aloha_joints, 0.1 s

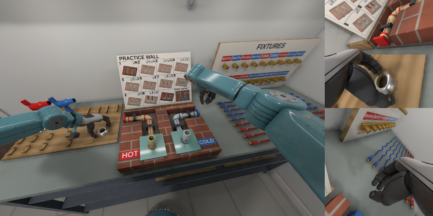R joints 89 15 -84 52 45 -102 107, 646 -252 98, -1 -3 -100, 28 -96 2, 11, tips 16 34 124, 24 60 125, 7 60 125. L joints 83 72 -96 107 73 -35 12, 496 321 28, 0 -1 -100, -88 48 0, 66, tips 15 -6 124, 23 -88 125, 6 -88 125. Torso joints 297. Base. Head 0 43. Camera 155 0 507, 73 0 -68, 0 -100 0
[1.455, 1.261, -1.684, 1.860, 1.267, -0.616, 0.214, 0.69, 0.015, -0.006, 0.124, 0.023, -0.088, 0.125, 0.006, -0.088, 0.125, 1.556, 0.265, -1.459, 0.904, 0.784, -1.775, 1.861, 0.12, 0.016, 0.034, 0.124, 0.024, 0.060, 0.125, 0.007, 0.060, 0.125, 0.297, 0.000, 0.000, 0.000, -0.002, 0.751]

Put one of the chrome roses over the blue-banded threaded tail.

[1.443, 1.255, -1.686, 1.855, 1.252, -0.604, 0.223, 0.69, 0.015, -0.007, 0.124, 0.023, -0.088, 0.125, 0.006, -0.087, 0.125, 1.556, 0.264, -1.459, 0.903, 0.784, -1.775, 1.861, 0.12, 0.016, 0.034, 0.124, 0.024, 0.060, 0.126, 0.007, 0.060, 0.125, 0.297, 0.000, 0.000, 0.000, -0.001, 0.751]
